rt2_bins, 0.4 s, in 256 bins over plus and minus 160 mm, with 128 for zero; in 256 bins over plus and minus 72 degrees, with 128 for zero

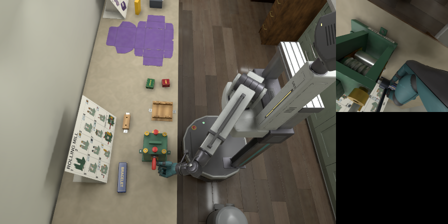R 573 378 113, 97 -24 4, 5 6 -100, 0, tips 14 36 122, 16 59 122, 6 36 87, -8 32 79, -18 33 71. Base. Camera 592 716 1370, -7 -47 -88, -100 3 6

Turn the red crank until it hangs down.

0 127 122 128 128 128 128 255 128 128 128 128 128 128 128 128 128 128 128 128 128 128 128 128 128 128
